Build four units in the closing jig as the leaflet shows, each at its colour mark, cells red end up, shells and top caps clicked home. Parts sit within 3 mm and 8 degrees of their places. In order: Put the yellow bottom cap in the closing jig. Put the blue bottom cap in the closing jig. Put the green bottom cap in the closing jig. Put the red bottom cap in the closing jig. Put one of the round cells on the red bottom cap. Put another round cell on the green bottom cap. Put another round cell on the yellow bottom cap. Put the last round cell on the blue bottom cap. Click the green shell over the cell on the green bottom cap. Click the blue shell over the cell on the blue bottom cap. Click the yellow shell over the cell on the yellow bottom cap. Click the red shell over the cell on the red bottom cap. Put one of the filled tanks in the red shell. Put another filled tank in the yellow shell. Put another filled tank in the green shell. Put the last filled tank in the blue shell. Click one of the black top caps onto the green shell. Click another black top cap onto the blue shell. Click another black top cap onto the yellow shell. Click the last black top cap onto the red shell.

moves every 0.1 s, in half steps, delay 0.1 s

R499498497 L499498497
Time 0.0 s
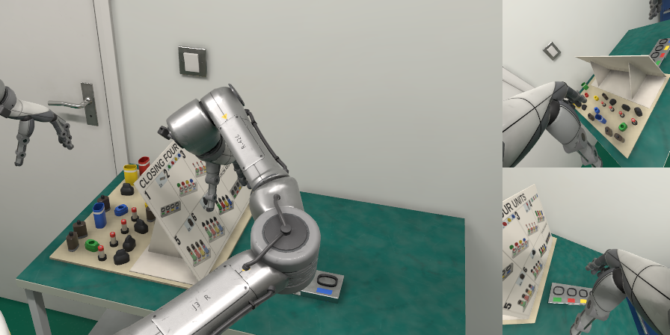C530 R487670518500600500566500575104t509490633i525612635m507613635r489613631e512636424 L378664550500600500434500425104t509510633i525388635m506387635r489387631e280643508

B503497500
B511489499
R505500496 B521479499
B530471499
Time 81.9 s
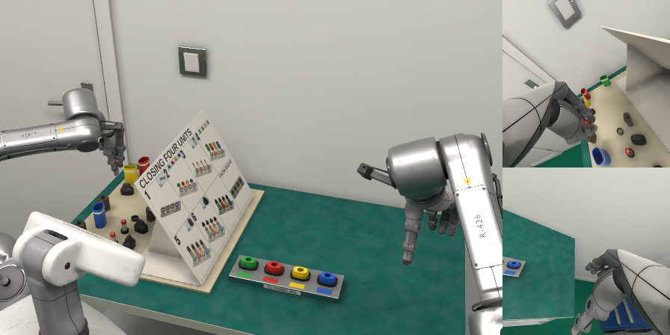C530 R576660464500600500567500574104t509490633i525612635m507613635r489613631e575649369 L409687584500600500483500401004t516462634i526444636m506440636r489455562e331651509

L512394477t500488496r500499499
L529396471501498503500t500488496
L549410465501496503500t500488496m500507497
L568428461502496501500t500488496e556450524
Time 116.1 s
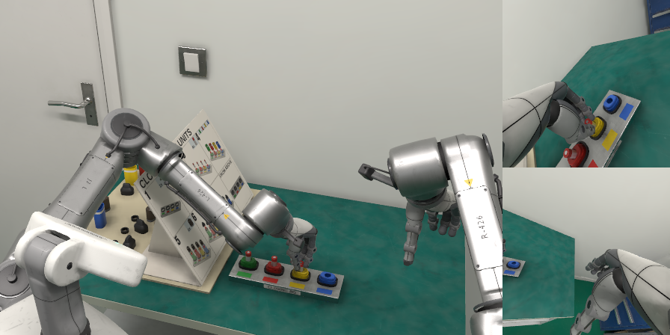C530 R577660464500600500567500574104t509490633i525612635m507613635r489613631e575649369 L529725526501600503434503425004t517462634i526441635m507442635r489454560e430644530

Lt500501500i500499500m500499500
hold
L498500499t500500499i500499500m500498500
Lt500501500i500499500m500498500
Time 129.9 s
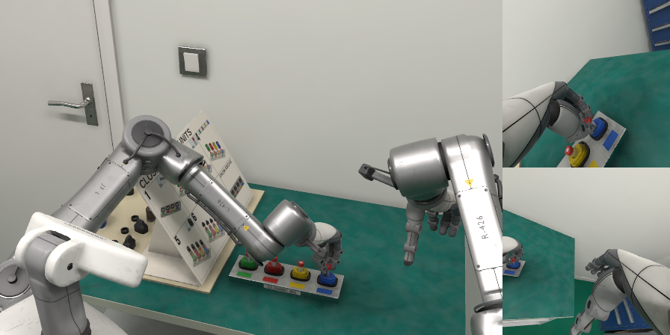C530 R577661464500600500567500574104t509490633i525612635m507613635r489613631e575649369 L544724521509599509434512426004t517459634i526436635m507441635r489454560e441646525

L497504498t496489496
L497502501t496489496
Lt496489496
Lt496489496
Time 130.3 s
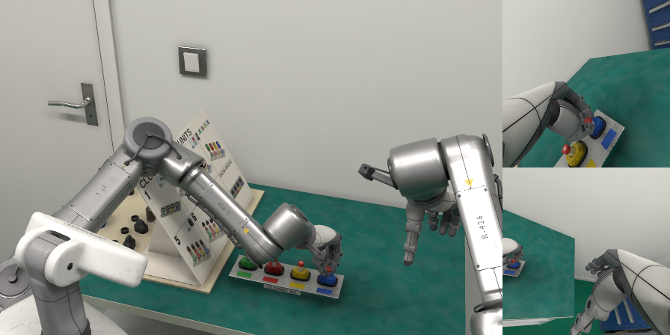C530 R577660464500600500567500574104t509490633i525612635m507613635r489613631e575649369 L544725521509599509434512426004t517459634i526436635m507441635r489454560e442647526

Lt496489496
Lt496489496
Lt496489496
L498500499t498494498i499505498
Lt500499500i500501500m500501500
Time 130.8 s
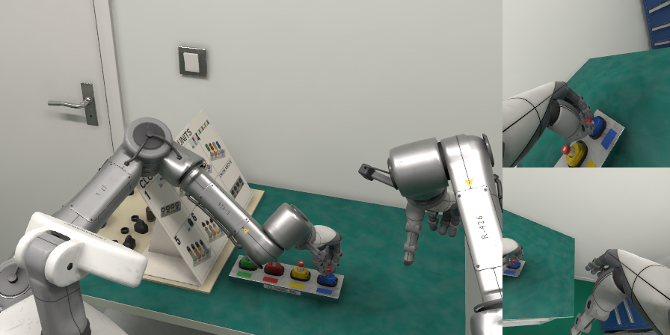C530 R577660464500600500567500574104t509490633i525612635m507613635r489613631e575649369 L544725521509599509434512426004t517459634i526436635m507441635r489454560e442647526

L496500499t500501500i500499500m500499500
hold
Lt500501500i500499500m500498500
Lt500501500m500498500
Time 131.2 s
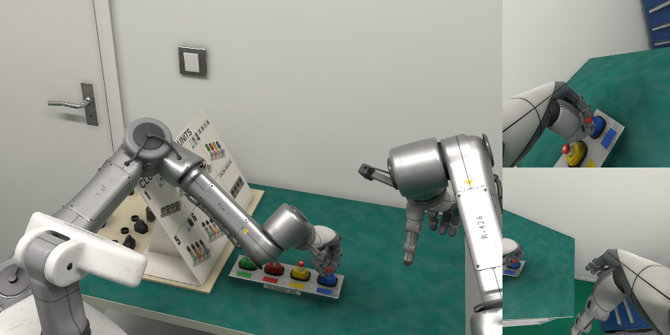C530 R577660464500600500567500574104t509490633i525612635m507613635r489613631e575649369 L543726521509599509434512426007t517460634i526434636m507440635r489454560e442647526

L496488502t499504500i499496500m500494500
L491466506t499508500i499491499m500488500r500502505
L479446517t498511500i500489499m500487500r500503507e473468501
L462438537t498512500i500489500m500488500r500503507e452462507
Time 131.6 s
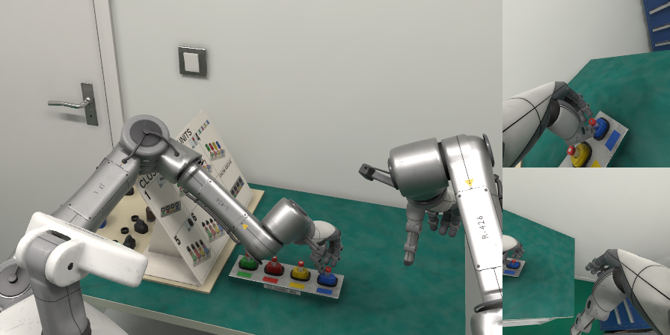C530 R577661464500600500567500574104t509490633i525612635m507613635r489613631e575649369 L542721522509599509434512426020t516466634i525428635m507431635r489455563e440645526

L447438552t498510500i500492501m500492501r500501506e436466514
L439440561i500497501r500500504e426470514
L436440566499500502500m500498500e426472511
L437440564i500502500r500500501e428476508
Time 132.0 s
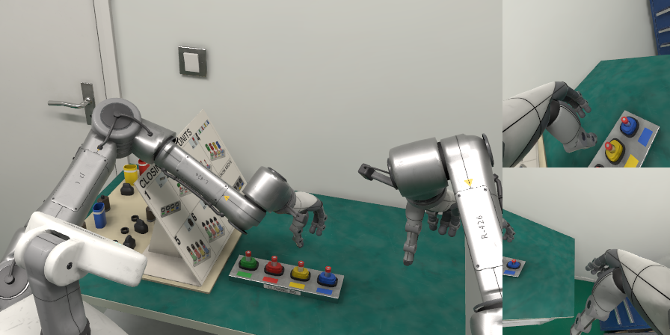C530 R576661464500600500567500574104t509490633i525612635m507613635r489613631e575649369 L531708534509599509434512426041t514477634i526419636m507421636r489457570e426637528

L435442563499498502500t500501500r500500501e430480505
L435444563e432482501
L434444562499498502500
L432444561498498503500
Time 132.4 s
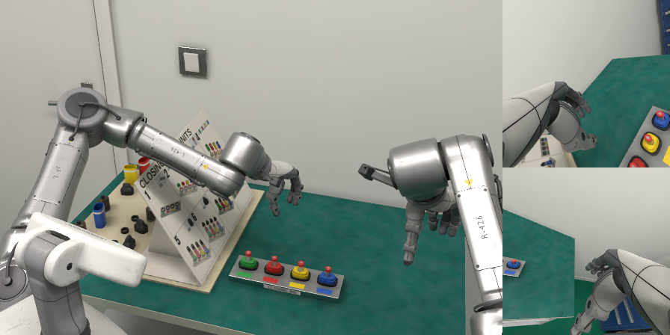C530 R577660464500600500567500574104t509490633i525612635m507613635r489613631e575649369 L518696548508599508435511425042t514478634i525420636m507420635r489457571e409632529

L432444561
L430446560499498502500
L427446560499496502500e446490491
L427444557e450488489
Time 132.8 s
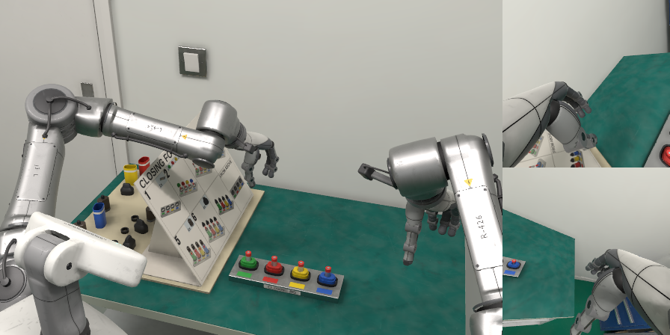C530 R576660464500600500567500574104t509490633i525612635m507613635r489613631e575649369 L502684562507600506436509424042t514478634i525420636m507420635r489457571e394630529

L426446555499498502500
L426448552498498503500
L425450554
L424450551499498502500
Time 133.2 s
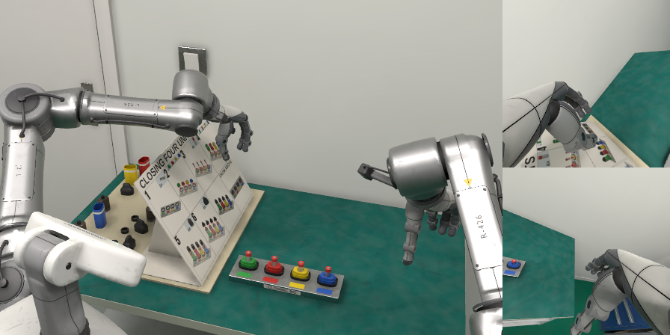C530 R576660464500600500567500574104t509490633i525612635m507613635r489613631e575649369 L486673574506600505436507423042t514478634i525420636m507420635r489457571e382629527

L421450549499496502500e466498490
L419452548499496502500e469496489
L416456548499496504500e472500491
L415462550e476504494
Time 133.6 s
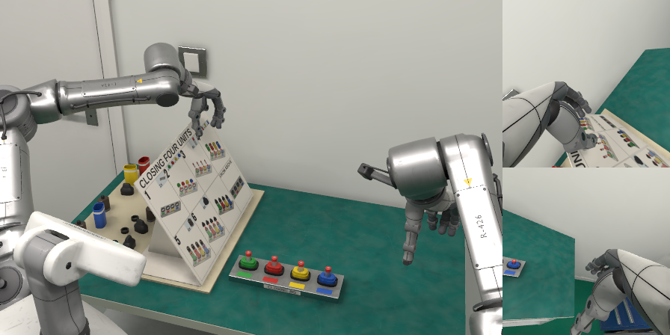C530 R576660464500600500567500574104t509490633i525612635m507613635r489613631e575649369 L469662585505600504438506422042t514478634i525420636m507420635r489457571e372629525

L413470553499496502500
L412480558499496502500
L421496563498496503500
L432520568
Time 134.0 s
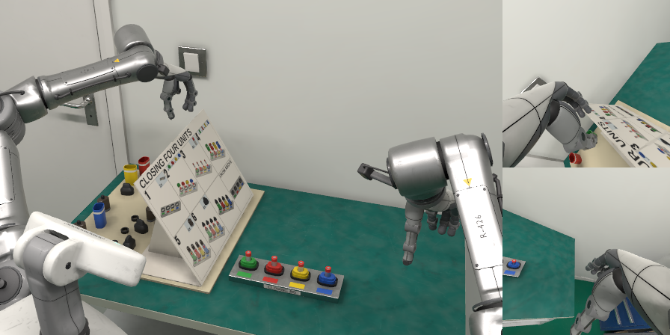C530 R576660464500600500567500574104t509490633i525612635m507613635r489613631e575649369 L450657598503600503440504420042t514478634i525420636m507420635r489457571e366631523

L448542569501498503500e510514511
L465560568501496503500
L483572563
L494584561500496500500
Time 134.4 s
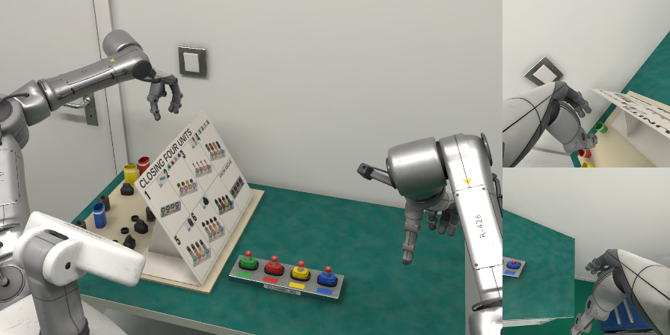C530 R576660464500600500567500574104t509490633i525612635m507613635r489613631e575649369 L440668614501600501441502419042t514478634i525420636m507420635r489457571e367634526

L502588559500496500500
L508588553501496503500
L513588549e555534529
L517588547502498501500e560540529
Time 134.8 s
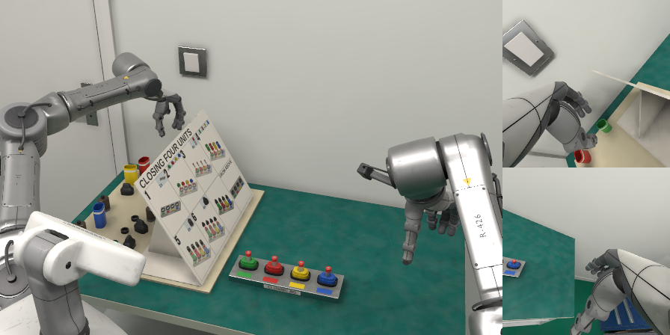C530 R576660464500600500567500574104t509490633i525612635m507613635r489613631e575649369 L440687627500600500443500418042t514478634i525420636m507420635r489457571e375642532

L518586545e562548529
L518582543500498500500e565554525
L516572534e560552522
L512556522e545544515
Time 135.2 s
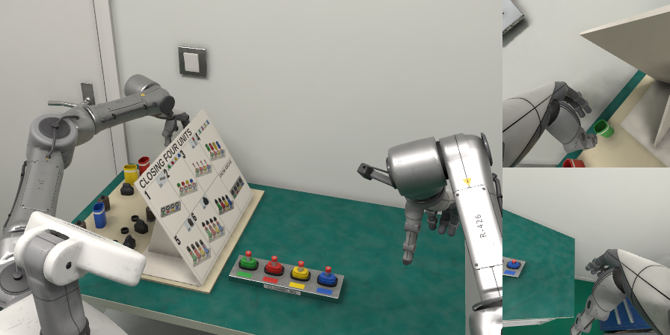C530 R576660464500600500567500574104t509490633i525612635m507613635r489613631e575649369 L444706637499600499444499417042t514478634i525420636m507420635r489457571e387651538

L508536510e531532511
L503516502e520518506
hold
L502498497
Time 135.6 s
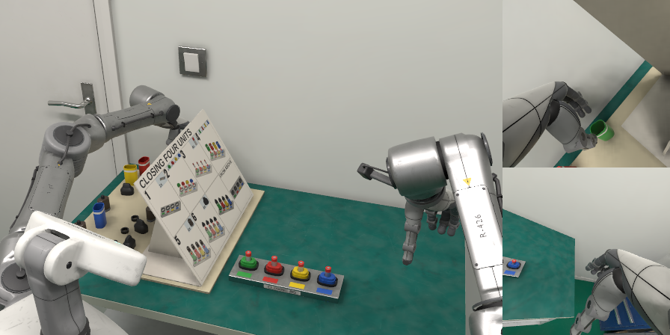C530 R576660464500600500567500574104t509490633i525612635m507613635r489613631e575649369 L445713640500600499444499417042t514478634i525420636m507420635r489457571e393657540

hold
hold
hold
hold
hold
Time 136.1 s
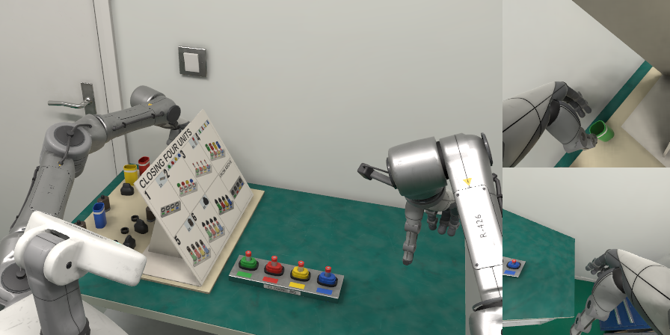C530 R576660464500600500567500574104t509490633i525612635m507613635r489613631e575649369 L445713640500600500444499417042t514478634i525420636m507420635r489457571e393657540

L500496493
L501496491
hold
hold
hold
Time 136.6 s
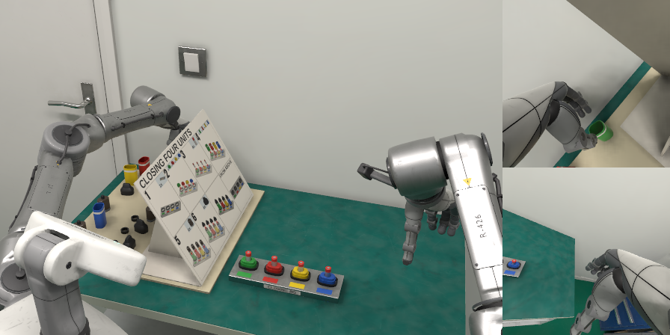C530 R576660464500600500567500574104t509490633i525612635m507613635r489613631e575649369 L446713639500600500444499417042t514478634i525420636m507420635r489457571e392657540

L499522494
L499544494501498498500
L497546493
L497532493
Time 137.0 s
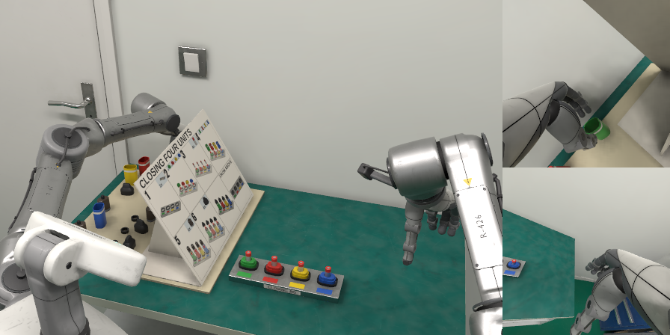C530 R576660464500600500567500574104t509490633i525612635m507613635r489613631e575649369 L446720639500600500445500416042t514478634i525420636m507420635r489457571e391658540

L499514494
hold
L501498496
hold
L499498497
hold
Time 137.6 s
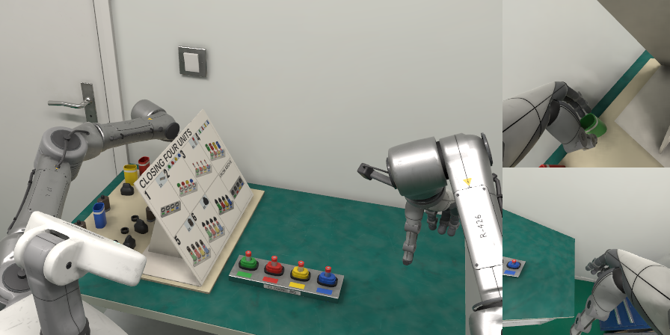C530 R576660464500600500567500574104t509490633i525612635m507613635r489613631e575649369 L445723639500600500445500416042t514478634i525420636m507420635r489457571e390660540

Lt501496500i500505500m500503500
L499500497t501495500i500506500m500505500
Lt501495500i500506500
Lt501496500i500506500m500505500
Lt501496500i500506500m500505500
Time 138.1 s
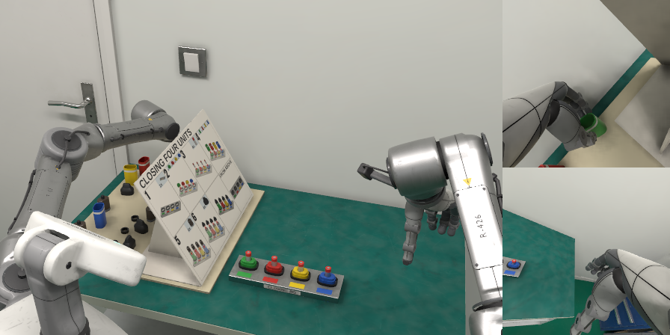C530 R576660464500600500567500574104t509490633i525612635m507613635r489613631e575649369 L445724639500600500445500416032t515474634i525426636m507425635r489457571e390661540

Lt501496500i500506500m500505500
Lt501496500i500507499m500505500
Lt500501500i500501499m500505500
Lm500505500
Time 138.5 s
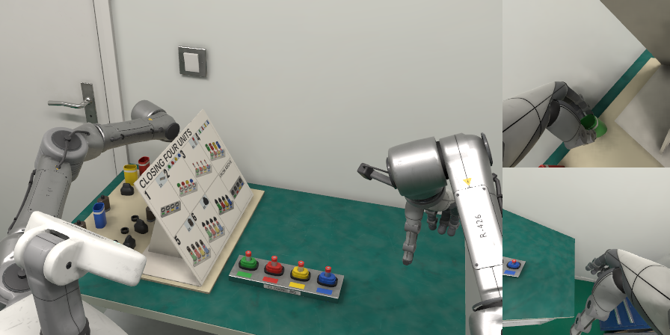C530 R576660464500600500567500574104t509490633i525612635m507613635r489613631e575649369 L445724639500600500445500416024t515471634i526432636m507430635r489457571e390661540

L495486492t501487497i499507498m500504498r500500499
L488466482t503474492i498513496m499507496r500500497
L477442473t503473492m499508496e470460488
L468420465t502475492i498513496m499509496r500500497
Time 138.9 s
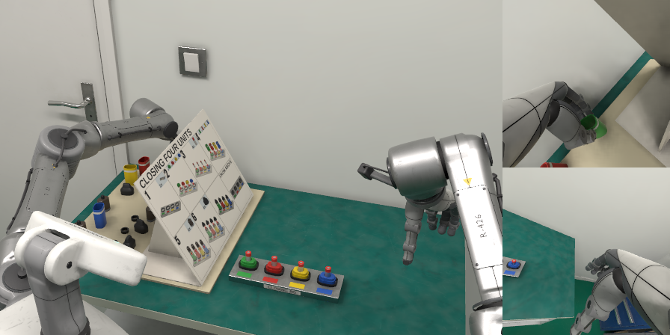C530 R576661464500600500567500574104t509490633i525612635m507613635r489613631e575649369 L444721638500600500445500416022t515470634i526433635m507432635r489457570e387658540

L462408459t503473491i498515495m500511495r500500497
L461404458499502502500t503471489i497517494m500512494r500500497
L461402458t503469489m499513494r500500497
L463404457t503469488r500499497e460466474
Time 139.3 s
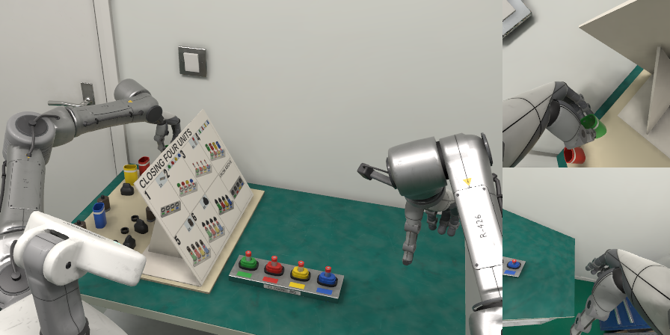C530 R576660464500600500567500574104t509490633i525612635m507613635r489613631e575649369 L436702630500600501445501417021t515469634i526433635m507432635r489457566e374647534

L465404455500502500500t503469489r500499497e463466473
L467400452t503469489r500499497e465470473
L469400449t503470489i497518494r500499498
L472404448t503470489
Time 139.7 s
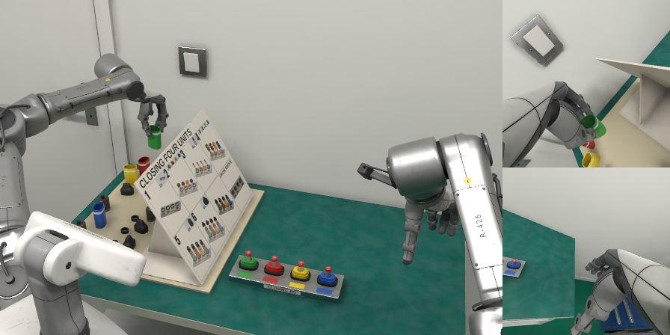C530 R576660464500600500567500574104t509490633i525612635m507613635r489613631e575649369 L429681621500600502444501417020t515469634i526433635m506432635r489456562e363640527

L478406445497502501500t503470489r500498499
L485406442t503470488
L496410436t503470488i497518493
L509412427t502470489e493474481
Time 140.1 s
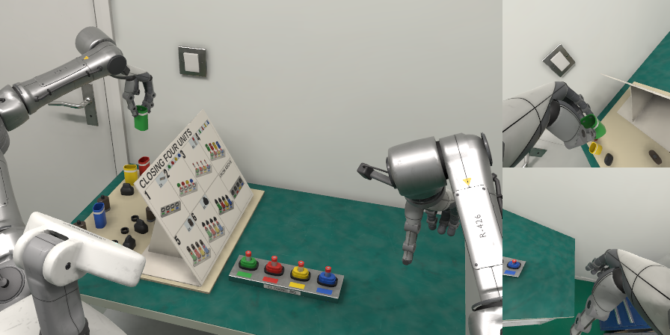C530 R576660464500600500567500574104t509490633i525612635m507613635r489613631e575649369 L423661610500600501444501417020t515469634i526433636m506432635r489454561e356637522

L527426422500498500500t502470489
L550446420500496500500t502470489
L567470422499496502500t502470489
L578488427499496502500t502470489
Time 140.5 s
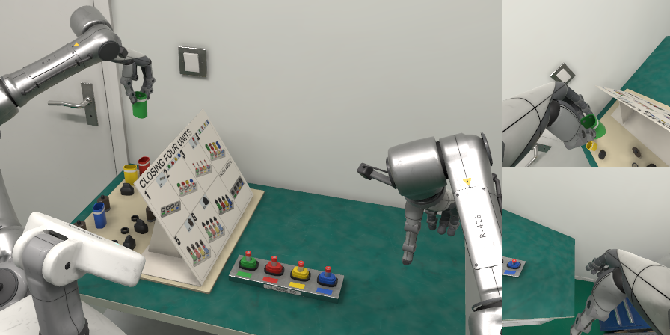C530 R576660464500600500567500574104t509490633i525612635m507613635r489613631e575649369 L429646594501600502445502417020t515469634i525433636m506432635r489453561e354633518

L584506430497496501500t502470489e528478501
L587520432498494499500t502470489e533478505
L585528436500492500500t502470489e536482507
L583536442500492500500t502470489e541484510
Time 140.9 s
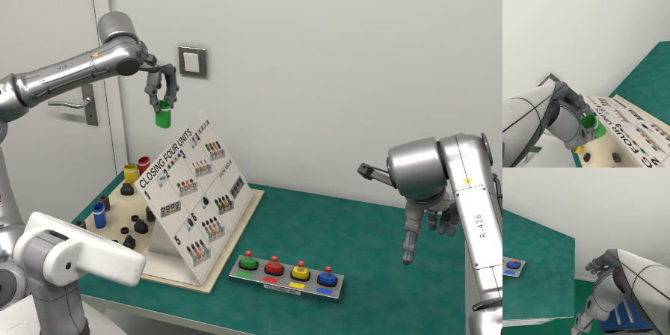C530 R576660464500600500567500574104t509490633i525612635m507613635r489613631e575649369 L447647579500600502448501414020t515469634i525433636m506432635r489453561e358629518

L581544445498492499500t501470489m501512495e545486512
L579552444498492499500t501470489e549486513
L574556445500490500500t501470489m500512495e552488512
L570560448501490498500t501470489e553490513
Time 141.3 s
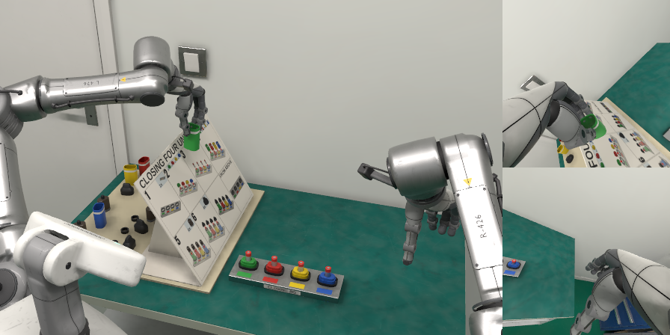C530 R576660464500600500567500574104t509490633i525612635m507613635r489613631e575649369 L465657567500600501454501411020t515469634i525433636m507432635r489453561e367625520

L565564447501490498500t501470489
L560568448498492499500t501470489
L554574449498492499500t501470489
L553580448501490498500t501470489
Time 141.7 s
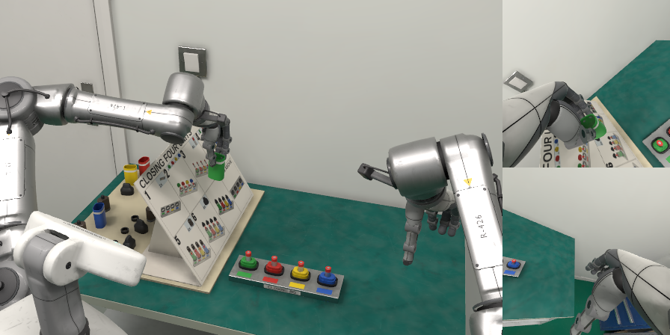C530 R576660464500600500567500574104t509490633i525612635m507613635r489613631e575649369 L480672555500600502461502408020t515469634i525433636m507432635r489453561e379624523

L548582448501492498500t501470489e566506512
L543584452500494500500t501470489i497519493e567508510
L538584453500494500500t501470489e568516513
L533582457498494499500t501470489e564522515
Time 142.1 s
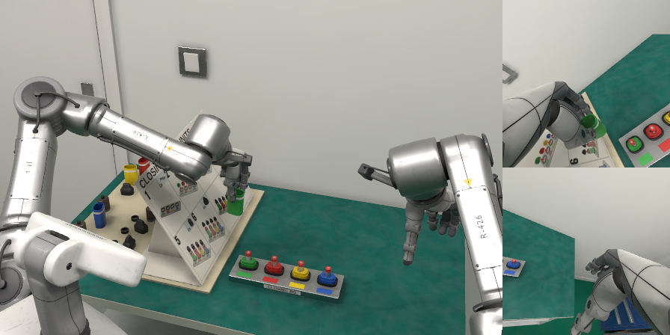C530 R576661464500600500567500574104t509490633i525612635m507613635r489613631e575649369 L491690544500600502467502406020t515469634i525433636m507432635r489453561e393625526

L525568466t501470489e553522513
L517548478t501470489e538518511
L509530487501500498500t501470489
L503516492t500470489
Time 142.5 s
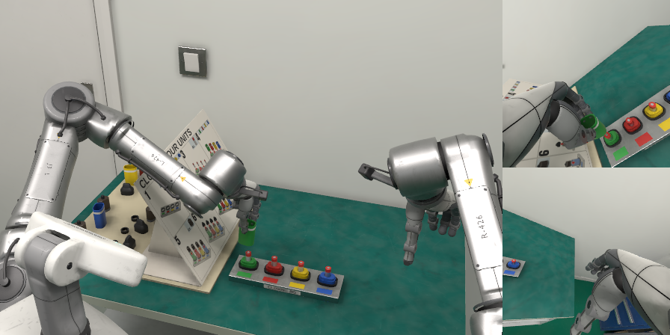C530 R577661464500600500567500574104t509490633i525612635m507613635r489613631e575649369 L497705537500600502470502405020t515469634i525433636m507432635r489453561e404628528

L498506496t500470489
L498502499t500470489
Lt500470489
Lt500470489
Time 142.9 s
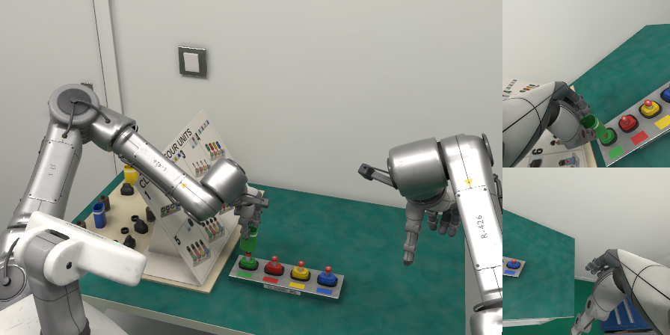C530 R576660464500600500567500574104t509490633i525612635m507613635r489613631e575649369 L498708536500600502470502405020t515469634i525433636m507432635r489453561e406630529

Lt500470489
Lt500470489
Lt500470489
Lt500470489
Lt500471489
L496498502t500471489
L496500502500498500500t500471489
Lt500471489
L498498499500500500500t500470489
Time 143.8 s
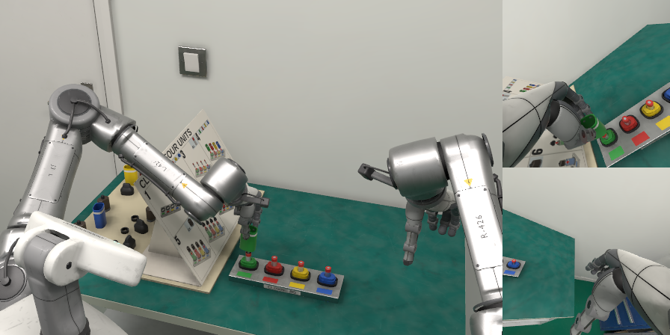C530 R576660464500600500567500574104t509490633i525612635m507613635r489613631e575649369 L498708537500600502471502404021t515469634i525433636m507432635r489453561e406630529

Lt500470489
L497498498498500499500t500471489
L493502496495496492500t499471489
L491506496493492486500t499471489
L492508497496494488500t499471489
